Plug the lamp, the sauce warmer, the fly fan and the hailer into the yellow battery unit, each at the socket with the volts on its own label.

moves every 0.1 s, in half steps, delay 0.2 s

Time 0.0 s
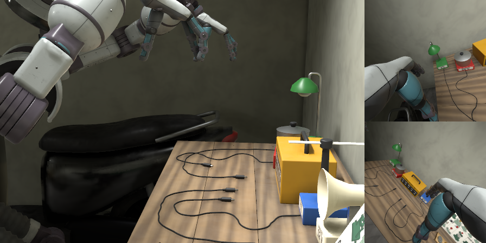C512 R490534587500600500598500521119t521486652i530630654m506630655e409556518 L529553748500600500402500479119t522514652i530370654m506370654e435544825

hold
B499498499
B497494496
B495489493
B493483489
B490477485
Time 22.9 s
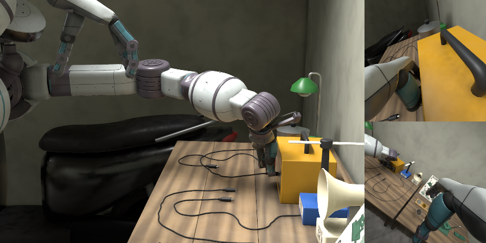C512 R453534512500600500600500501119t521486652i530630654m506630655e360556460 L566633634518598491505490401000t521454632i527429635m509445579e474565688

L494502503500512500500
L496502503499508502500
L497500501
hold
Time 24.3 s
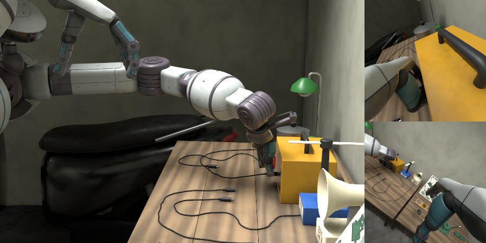C512 R454534511500600500600500501119t521486652i530630654m506630655e360556460 L565633635517598489496490401001t523457633i527428635m509445579e474563693

L486484504t501506500i499494500m500500507
L476474510t501501500i500498500m500500507
L466470521m500501506
L453472536502504501500m500500505e490474565
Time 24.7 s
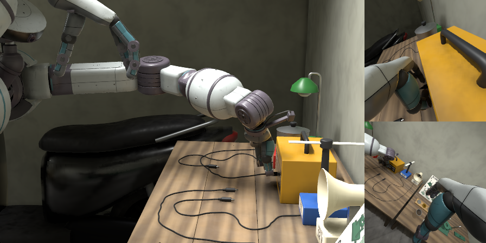C512 R454534511500600500600500501119t521486652i530630654m506630655e360556460 L563631635517598489496490401014t524466633i526419635m509445587e473562696

L442480553503506499500e483472586
L435486567504510500500e476476600
L430494576504514502500e470482607
L430498580504514502500
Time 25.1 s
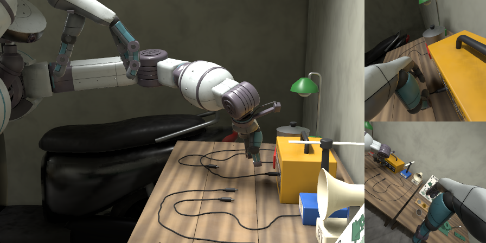C512 R454534511500600500600500501119t521486652i530630654m506630655e360556460 L552625644518598490493491401012t525465633i526419635m509445593e470556714

L430500580504514502500
L431500579505514503500
L431500579505514503500e454486594
L429500578504514502500e447488594
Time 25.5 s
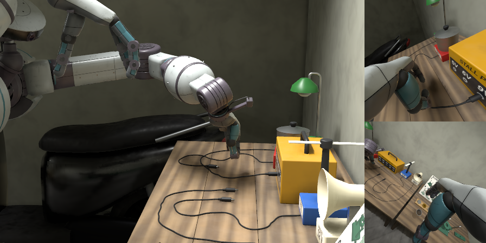C512 R454534511500600500600500501119t521486652i530630654m506630655e360556460 L537624661518598491482494402012t525465633i526419635m509445593e462554736

L429502578504514500500e443490590
L439510572504512500500
L444532563505512503500
L458544545504510502500
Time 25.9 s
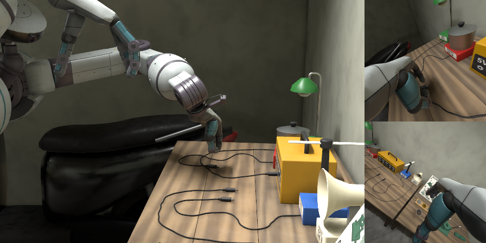C512 R454534511500600500600500501119t521486652i530630654m506630655e360556460 L523624677518598493472498404012t525465633i526419635m509445593e450552755

L474540531502508501500
L485534519502506501500
L490522510
L495510504
